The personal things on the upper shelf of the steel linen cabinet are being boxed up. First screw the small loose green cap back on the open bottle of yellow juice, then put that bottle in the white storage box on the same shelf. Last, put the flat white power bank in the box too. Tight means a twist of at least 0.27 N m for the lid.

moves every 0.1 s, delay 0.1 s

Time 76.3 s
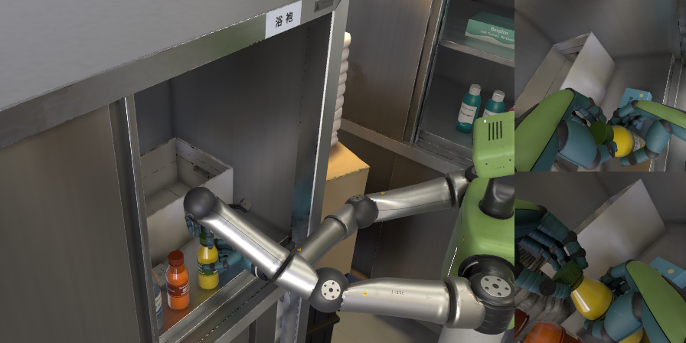C536 R476757514404524488488499599044t515515624i521574625m504575625r487576622l472571609e582749556 L478739515500600500508500400034t519479624i521431626m504428625r488436622l472433609e545723457

Lt495507500m500495500r500487500
Lt496505500
L500498500t499500500
L500496500499486500500
L500496500499467500500t501498500
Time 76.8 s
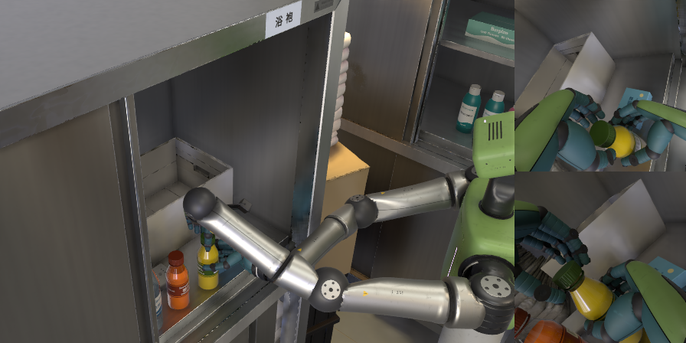C536 R477757514404524488487500599044t515515624i521574625m504575625r487576622l472571610e582749556 L477738515500600500516500401047t514484624i521423626m504423626r488423622l472421609e545724455

L500499500500456500500
L500500501500453500500
L500500502500453500500
L499500502500454500500
L499500501500453500500
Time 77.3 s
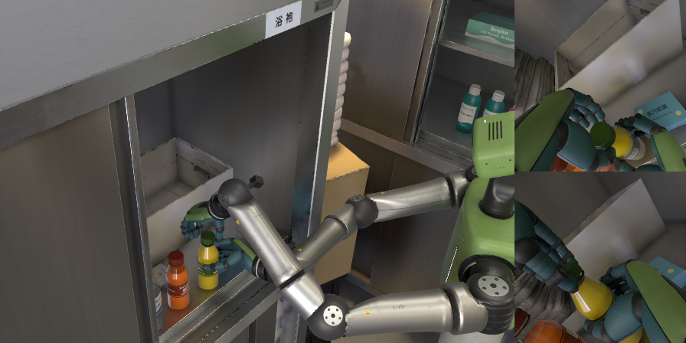C536 R477757514404524488487500599044t515515624i521574625m504575625r487576622l472571610e582749556 L477738515500600500585500447046t515483624i521423626m504423626r488423622l472421609e545730445

L499499501500452500500
L499499501500453500500
L498500500500454500500
L499501500499453499500
L499501500499453499500
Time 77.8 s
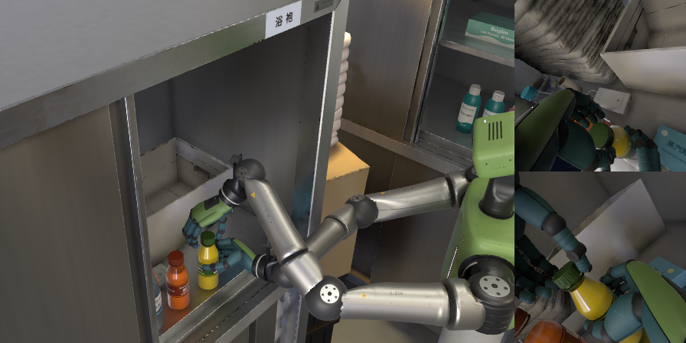C536 R477757514404524488487500599044t515515624i521574625m504575625r487576622l472571610e582749556 L476738515500600501594500533046t515483624i521423626m504423626r488423622l472421609e545726459

L499500500499453500500
L500500500499456499500t500498501i500503500m500503500r500502500l500501500
L501500500500471499500t500495501i500506500m500505500r500505500l500504500
L501500500500489500500t500495500i500506500m500505500
L500501499t500494500i500506500m500506500r500505500l500504500
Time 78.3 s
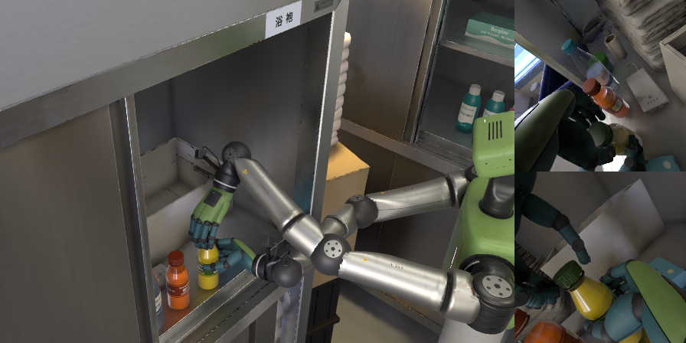C536 R477757514404524488487500599044t515515624i521574625m504575625r487576622l472571610e582749556 L476738515500600501558500582037t515480625i521428626m504427626r488427622l472424609e549718479

Lt500494500i500506500m500505500r500505500l500505500
Lt500495500i500506500m500506500r500505500
Lt500500499i500506500m500500499r500505500l500505500
L500502500t500492498i500504499m500503499r500506500l500507500
Lt502478494i500509497m501506498
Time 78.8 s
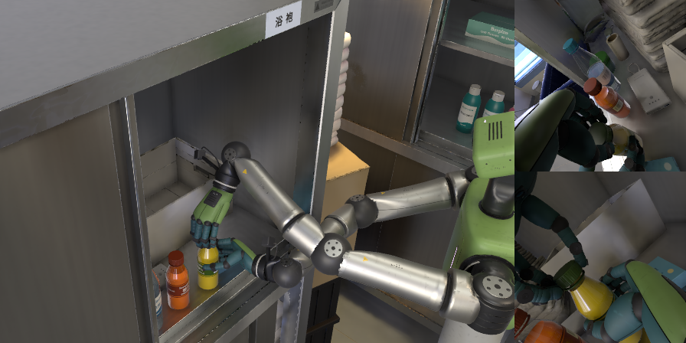C536 R477757514404524488487500599044t515515624i521574625m504575625r487576622l472571610e582749556 L476738515500600500558500581030t515477624i521434626m504430625r488435622l472432609e549718479

Rt499535491r500495499l500499499 L500503500t502472492i500512496m501508498
Lt502474492i499513496
Lt502474492i499514496m500510497
L500503500500501499500t502472489i499516494m500511496
L500503500500511499500t503469488i499518494m501512496
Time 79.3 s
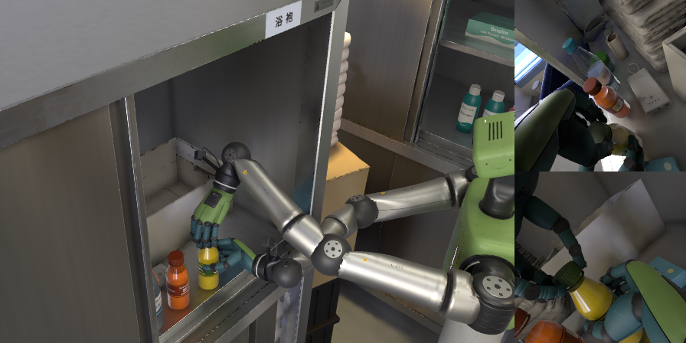C536 R477757514404524488487500599044t515515624i521573625m504575625r487576622l472571609e582749556 L476738515500600500558500581026t516473624i521434626m503430626r488437622l472435609e549719479

L500503501500523500500t503467487m501513496
L500503500500529500500t501468487i499519493
L500503501501530500500t498469487i499520493
L500502501501530499500
L500503500500530499500t492470488m502511496
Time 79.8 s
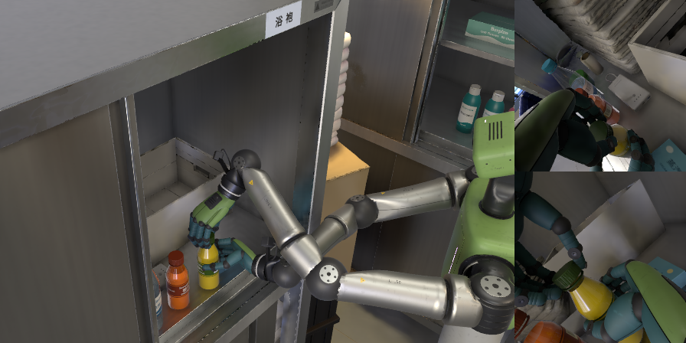C536 R477757514404524489488500599043t515515625i521573625m504574625r487575622l472571609e582749556 L477738515500600500589500545024t524471623i520433626m503432625r488438622l472435609e545726463

R500500500500500500500 L499500500500490501500
Lt489472488
L500500503
Lm501514495r500505498
hold
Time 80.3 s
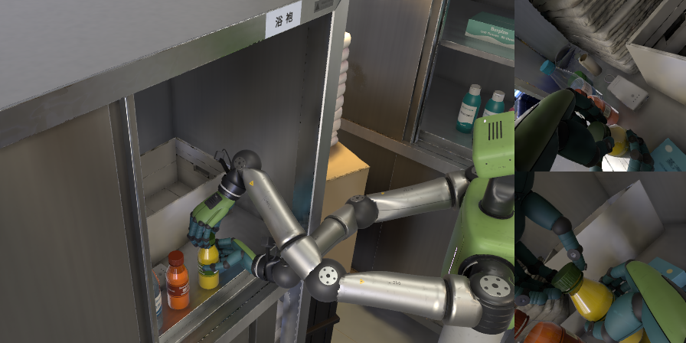C536 R477757513404524489489499599044t513515625i521573625m504574625r487576622l472571609e582749555 L476739515499600500585500553023t519471623i521435625m503430626r488437622l472435609e546725466

L500500500500502500500
Rt502536490i500482495m501491498l500498500 L500500500500507500500
L501500500500511500500t493471488
L501500500500512500500
L500500500500512500500
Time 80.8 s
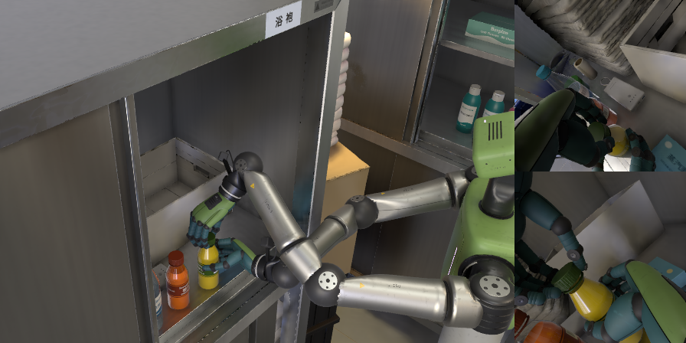C536 R477757514404524489489500599044t514514625i521572625m505574625r487576622l472571609e582749555 L477738516499600500591501542022t520471623i521436625m503431625r487439621l472435609e545727463

L500500500500513500500t491471488
R500500500 L501500500500512500500
R500500500500500500500 L500500500500495500500t489471488
hold
Lt488471488
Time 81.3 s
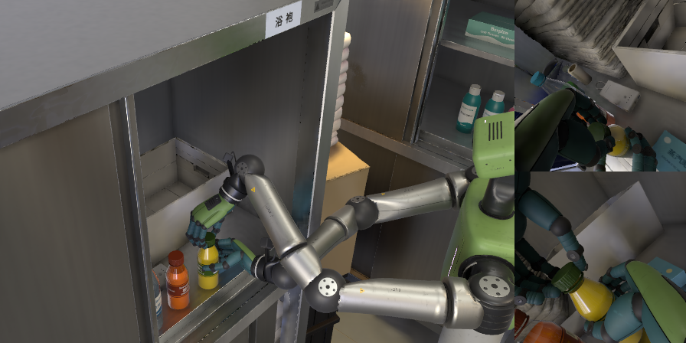C536 R476757514404525491490499600044t514514625i521572625m505574625r487575622l472571609e582749554 L477738516499600500592500538022t519471624i521436625m503431625r487439621l472435609e545727462

hold
hold
Rt501521496i500490498m500495499r500498500l500499500 Lt495484495i500509497m501508497r501502500
Rt500502500i500499500m500499500r500499500l500499500 Lt499498500i500501500m500501500r500501500
Rt500499500i500501500m500501500r500501500l500501500 Lt500501500i500499500m500499500r500499500l500499500
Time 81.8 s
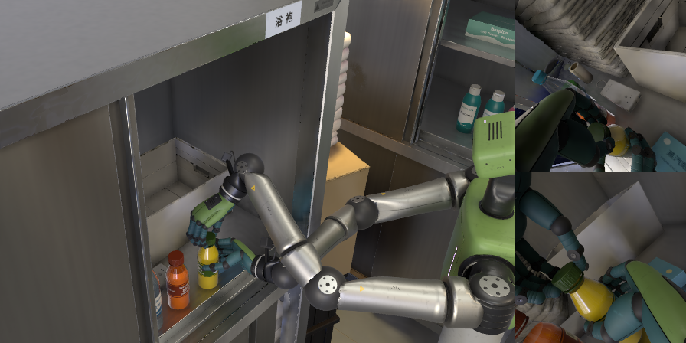C536 R476757514404525491490499600046t515513625i522573625m505574625r487576622l472570609e582749554 L477738516499600500592500538024t520472624i521436625m502431625r487439621l472435609e545727462

Rt500499500i500502500m500502500r500502500l500502500 Lt499501500i500499500m500498500r500498500l500498500
Rt499500500i500502500m500502500r500503500l500503500 Lt499501500i500498500m500498500r500497500l500497500
Rt499499500i500502500m500503500r500503500l500504500 Lt499502500i500498500m500497500r500496500l500497500
Rt500496499i500507500m500507500r500507500l500512500 Lt497509500i500492500m501493500r500491500l500489500
Rt500492499i500512500m500512500r500512500l501515501 Lt496514500i500487500m501489500r500485500l500485500
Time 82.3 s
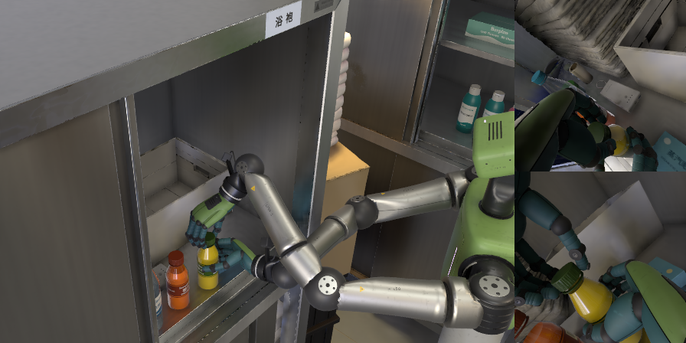C536 R476757514404524490489500599054t514509625i522577625m505579625r487580622l472577609e582749555 L477739516499600500593500538033t519476624i521431625m503426626r487433621l472430610e545728462

Rt500494500m500509500r500508500l501510501 Lt497511500m501492500
Rt500498500i499506500l500506499 Lt498505500m501498500r500491500
hold
Rt501502500 Lt499500500
Rt501496500i500505500m500505500r500505500l499507498 L500495500t499504500i500496500m500497500r500496500l500496500
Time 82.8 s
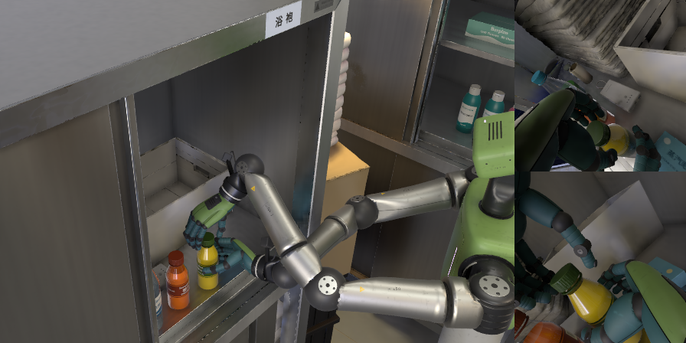C536 R477757514404524490489500599068t515504624i521588625m505588625r487588622l473588610e582749555 L477739516499600500593500537052t516487624i521420625m504419626r487419621l472418609e545728462

Rt500496500 L500487500r500496500l501496500
R504500500500499501500i500504500 L499478502500502501500l501497500
R512499502499498502500l500503499 L498473507501507502500
R522499504499498504500 L496476514502512503500
R532498505499497507500 L493487522502517504500
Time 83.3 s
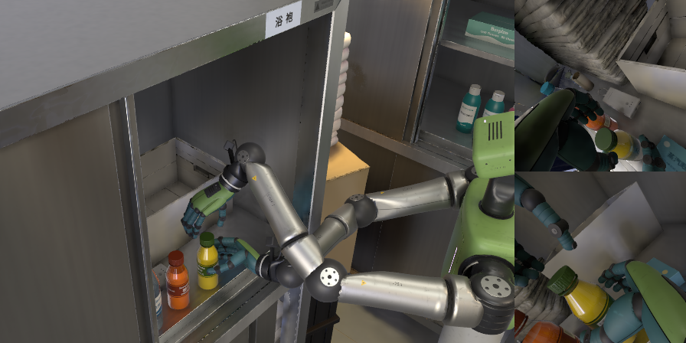C536 R482757514403521487487500599077t515501624i521593625m504593625r487593622l472594607e583752561 L476728519497600502596502528059t515490624i521416625m504416626r487416621l473413609e546721464

R539499506498494506500e505512540 L492496527502520505500
R543500507497491501500e507509544 L493500530503521505500
R544499505498489496500e511514541 L494501531503521506500
R545497502498486493500e517527535 L495501531503521506500
R543495500497484494500e523537528 L496502530503521506500
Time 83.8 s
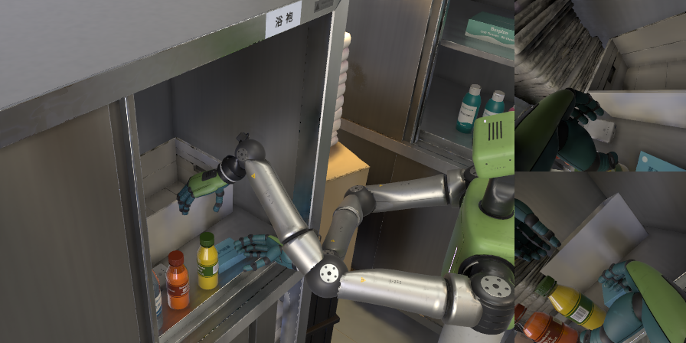C536 R505756515407521469470505595077t515501624i521593625m504593625r487593622l472595607e589761582 L472727535489599509599511490059t515490624i521416625m504416626r487416621l473413609e546723467

R542494499496482498500e526536526 L497503529504521506500
R543497498495482501500e524525530 L499503529504521506500
R543501496495482503500e524518531 L500502529503520506500
R543509495495484506500e532530524 L501502528503520506500
R542518497496487509500e546547514 L503503528504521506500
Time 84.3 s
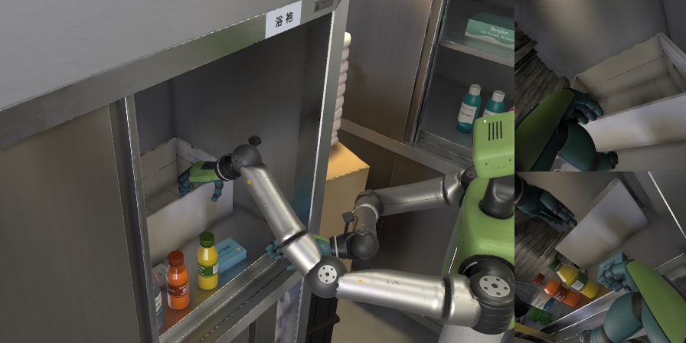C536 R529756512422515440441511580077t515501624i521593625m504593625r487593622l472595607e604777596 L472728552485597520585523453059t515490624i521416625m504416626r487416621l473413609e547727471

R538526499497493510500e554553503 L504503527504521506500
R530531501499500509500e554549494 L505503526503520507500
R522531502501504508500e549541488 L506503526503521507500
R514525502502505506500e540531485 L508504525503521507500
R508516501502505503500e527520487 L509505524504520507500
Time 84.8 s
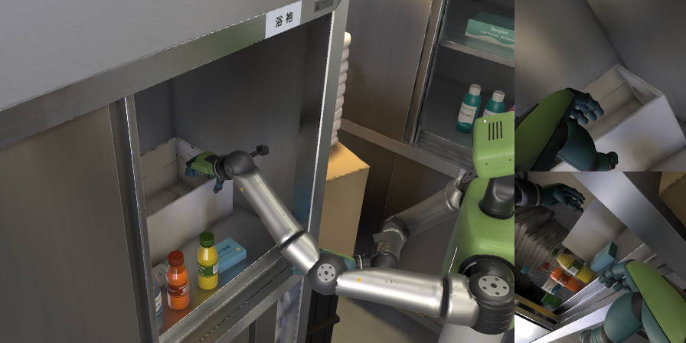C536 R544770512421504439439501579077t515501624i521593625m504593625r487593622l472595607e631801592 L476730567483593532557536426059t515490624i521416625m504416626r487416621l473413609e548730477

R503507500 L509506522504518507500
L507506519503515506500
L505506514503511505500
R500500500 L503505508502506504500
hold
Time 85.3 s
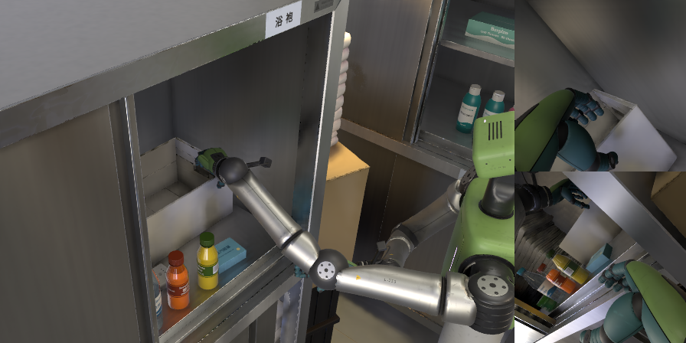C536 R545772512420504441441500581077t515501624i521593625m504593625r487593622l472595607e633803590 L479733576483589542534545417059t515490624i521416625m504416626r487416621l473413609e550733481

hold
L500500500
hold
L500505500
L500513500
L500521499500500499500
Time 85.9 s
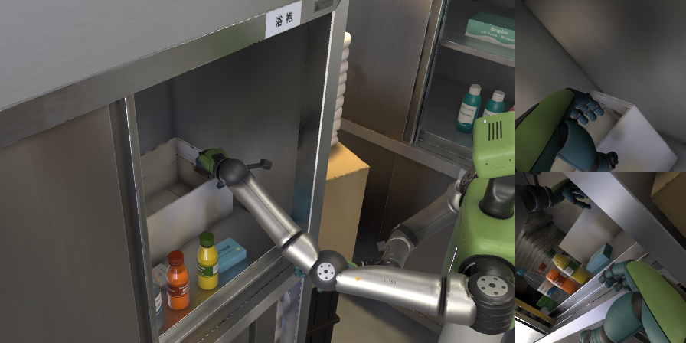C536 R545772512420504441441500581077t515501624i521593625m504593625r487593622l472595607e633803590 L480734576483589542533545417059t515490624i521416625m504416626r487416621l473413609e550735481

L501526498
L505522495
L512512490
L517504485e497518473
L519500484
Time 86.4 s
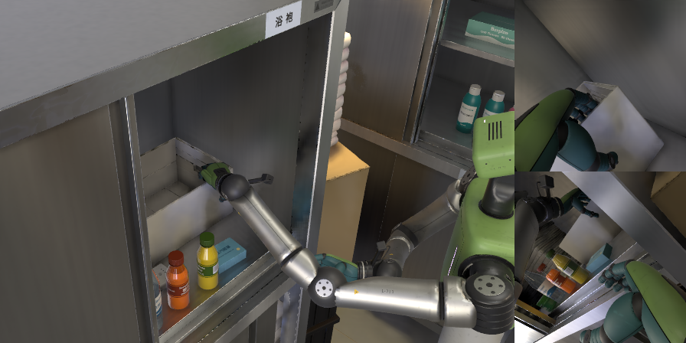C536 R545772512420504441441500580077t515501624i521593625m504593625r487593622l472595607e633803590 L483744573483589542534545418060t515490624i521415625m504416626r487416621l473413609e549746473

L520500484
L520500484
L518500485
L516500487
L512500491i501502500
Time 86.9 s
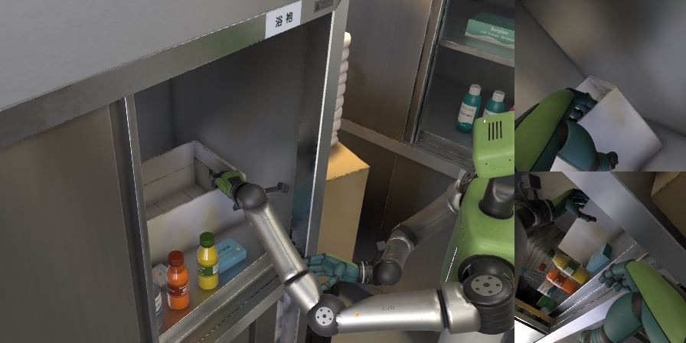C536 R545772512420504441441500580077t515501624i521593625m504593625r487593622l472595607e633803590 L493744564483589542534545418060t515490624i520414625m504416626r487416621l473413609e549753461

L506500495i501503501
hold
Li501505500
hold
Li501504500
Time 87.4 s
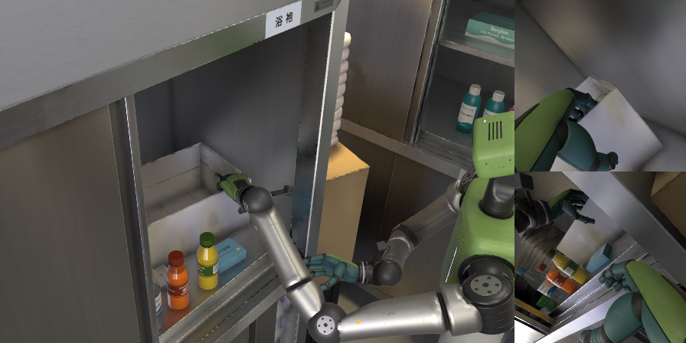C536 R545772512420504441441500581077t515501624i521593625m504593625r487593622l472595607e633803590 L495744562483589542534545418060t515491624i521416625m504416626r487416621l473413609e549753459

hold
L499499501
L497491504
L495482506t500499500l500501500
L495471503501497499500i500499500
L495466496502493497500i499498500
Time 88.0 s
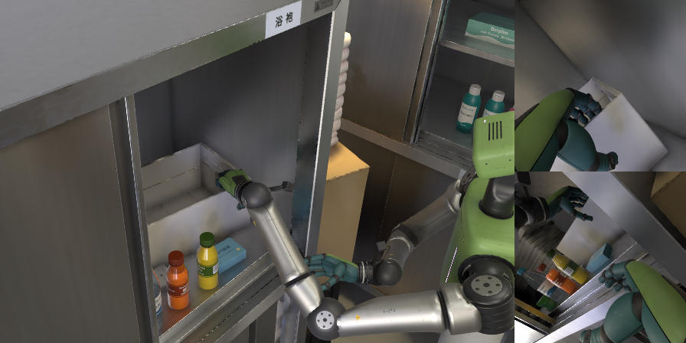C536 R545772512420504441441500581077t515501624i521593625m504593625r487593622l472595607e633803590 L493738564484589542534545418058t515490624i522419626m504416626r487416621l473414610e548748463

L494475486503487495500
L493489479504482493500
R500500500 L492495474505480492500
L493496473505480492500
L493497472504480493500
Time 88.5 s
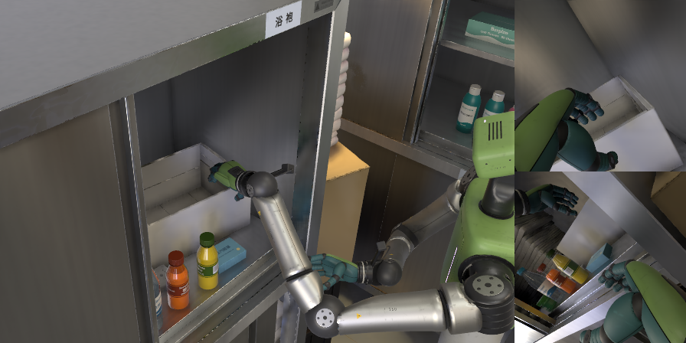C536 R545772512420504441441500580077t515501624i521593625m504593625r487593622l472595607e633803590 L489729554482588543562544435058t515490624i521417626m504416626r487416621l473414610e547747456

L493499470504480492500
L493499469505480492500
L493499469505480492500
L494499469504480492500e501500486
L495499468504480492500e501498486
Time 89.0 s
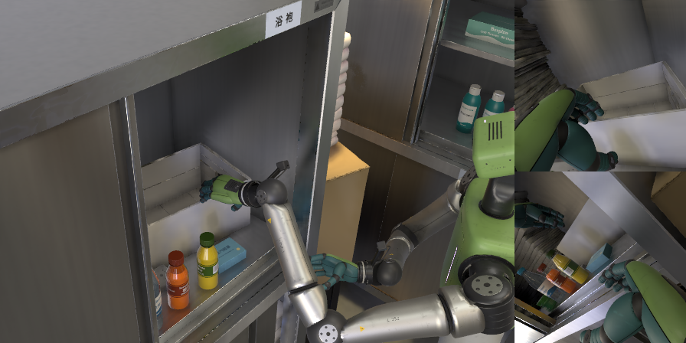C536 R545772512420504441441500580077t515501624i521593625m504593625r487593622l472595607e633803590 L485728537479588543587537468058t515490624i521417626m504416626r487416621l473414610e548749448

L495499467504480492500
L495500468505480492500
L495500468505480492500
L495501468504480493500
L496501470504481493500
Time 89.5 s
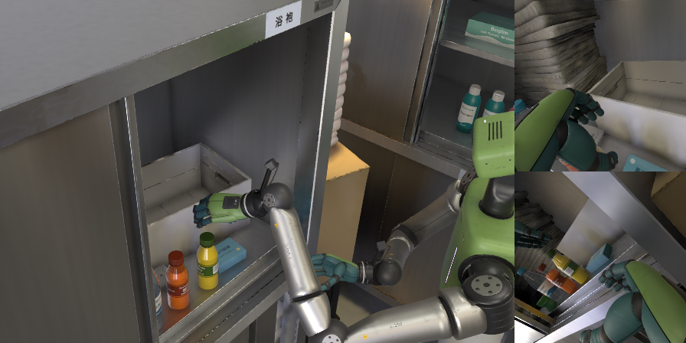C536 R545772512420504441441500580077t515501624i521593625m504593625r487593622l472595607e633803590 L482728519475587542597524506058t515490624i521417626m504416626r487416621l473414610e548749443

L496503473504483493500
L495505481503487495500
L496505489501492497500
L498503496500496499500
hold
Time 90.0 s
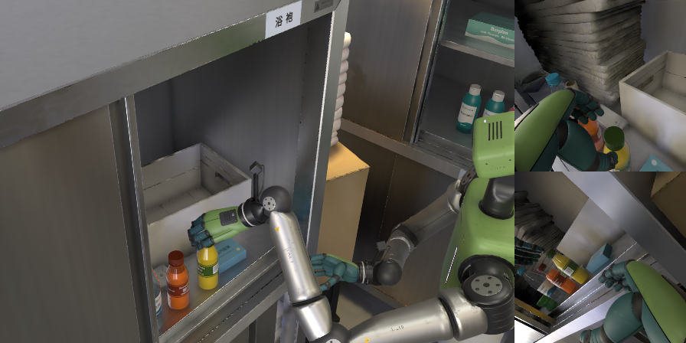C536 R545772512420504441441500581077t515501624i521593625m504593625r487593622l472595607e633803590 L479730509473587541594514531058t515490624i521417626m504416626r487416621l473414610e548749442

hold
hold
L499506503t500499500r500503500l500502500
L499512506500500499500t500493500i500503500m500502500r500504500l500504500
L498516508t500498500i500502500m500503500r500502500l500501500
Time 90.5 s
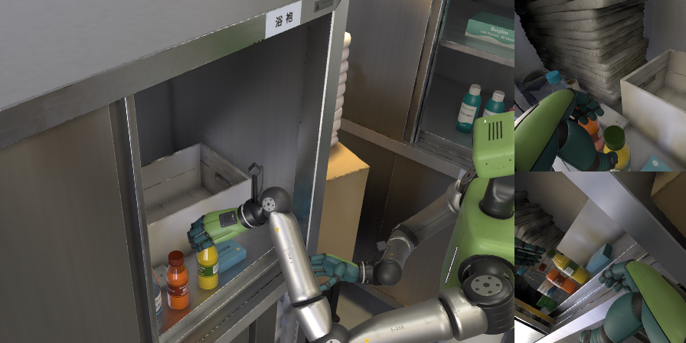C536 R545772512420504441441500581077t515501624i521593625m504593625r487593622l472595607e633803590 L479732510473587541594514531056t515488624i521417626m504417626r487418621l473417610e549750442

L497515507t500494500i500503500r500502500l500501500
L497514506t501481497i500510499m500506499
L497511505t500496500i500502500m500502500
Lt500506501
L500502501t499512501
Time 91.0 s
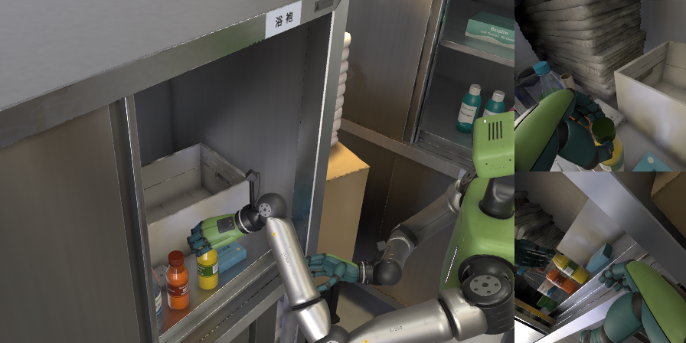C536 R545772512420504441441500581077t515501624i521593625m504593625r487593622l472595607e633803590 L477739513474588540594514531043t515480624i521422626m504421626r487420621l473418610e549754444

Lt500500501i500504500m500503500r500503500l500501500
Lt500495500i500506500m500505500r500505500l500503500
Lm500506500r500505500
Lt500495500i500506500m500506500r500505500l500503500
Lt500495500i500506500m500506500r500505500l500503500
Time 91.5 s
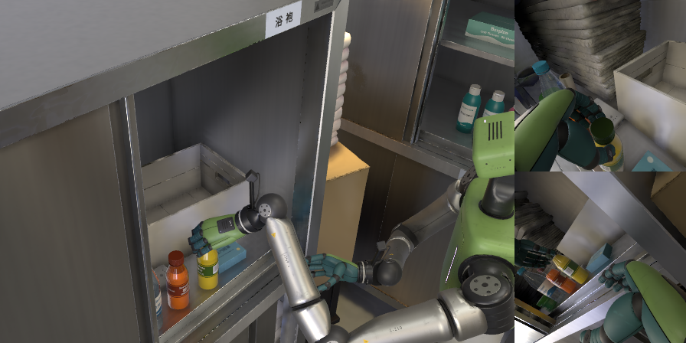C536 R545772512420504441441500581077t515501624i521593625m504593625r487593622l472595607e633803590 L478739513474588540594514532036t515479625i521428626m504428626r487426621l473421610e549754444

Lt500495500i500501500m500506500r500505500l500503500
Lt500500499m500506500r500505500l500503500
Lt500493498i500506499m500502499r500506500l500505500
Lt501479495i500513497m500505498r500507500l500510500
Lt502471492i500516496m500506497l500510500
